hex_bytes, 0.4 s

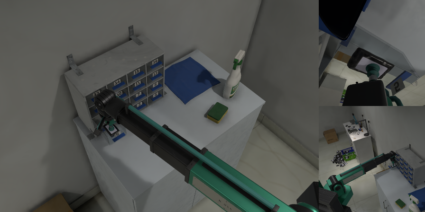R -203 1073 723, 0 100 0, 99 0 -10, 0. Camera 1187, 0 79 62, 100 0 0

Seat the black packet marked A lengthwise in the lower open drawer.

8038018E7800800800FFF
